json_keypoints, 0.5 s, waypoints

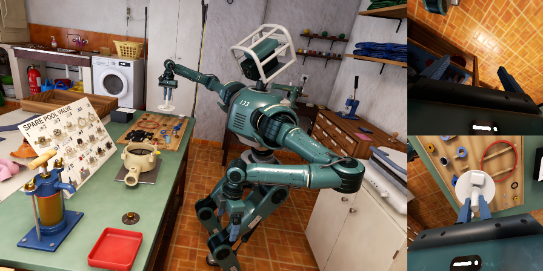R 356 -548 1025, 0 0 -100, 89 -46 0, 17. L 281 403 853, 0 0 -100, 0 100 0, 110. Base. Camera 602 989 1437, -30 -87 -38, -95 27 12
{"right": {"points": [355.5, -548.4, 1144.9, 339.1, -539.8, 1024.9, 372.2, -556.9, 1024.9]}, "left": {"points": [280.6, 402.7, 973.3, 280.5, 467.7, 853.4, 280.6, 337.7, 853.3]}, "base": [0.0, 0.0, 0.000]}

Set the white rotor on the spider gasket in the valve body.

{"right": {"points": [400.2, -419.2, 1149.7, 394.7, -406.0, 1029.7, 406.9, -430.5, 1029.6]}, "left": {"points": [280.5, 402.6, 973.5, 280.4, 467.6, 853.5, 280.5, 337.6, 853.6]}, "base": [-0.1, 0.0, 0.000]}
